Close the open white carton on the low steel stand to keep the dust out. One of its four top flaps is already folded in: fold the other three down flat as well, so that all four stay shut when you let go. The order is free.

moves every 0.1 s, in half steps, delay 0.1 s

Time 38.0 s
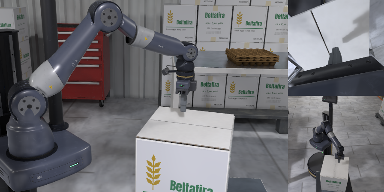C518 R540612557500600500528500596000e468524525

R474404486500500500540
R463412482500500500540
R454420481500500500540
R454436481500500500540
R461456484500500500540
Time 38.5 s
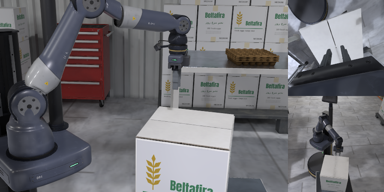C518 R530590553501600500528500596041e455512519

R478478489500500500540
R491494495500500502540
R498500498500500502540
R500498500500500500540
R498498500500500500533
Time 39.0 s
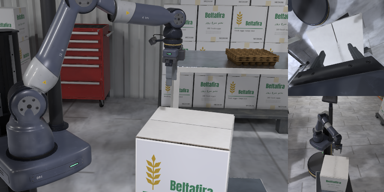C518 R528587552500600500528500596086e452511518

hold
hold
hold
hold
hold
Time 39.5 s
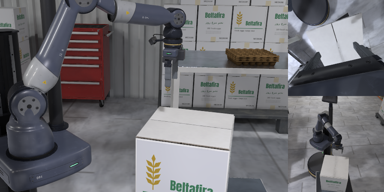C518 R527587552500600500528500596110e453511518

hold
hold
hold
hold
hold
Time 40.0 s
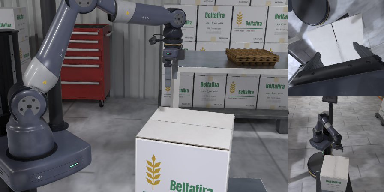C518 R527587552500600500528500596110e453511518

hold
hold
hold
hold
hold
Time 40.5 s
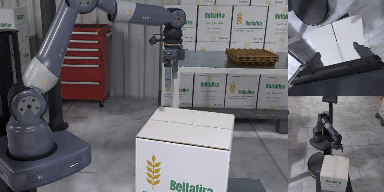C518 R527587552500600500528500596110e453511518

done
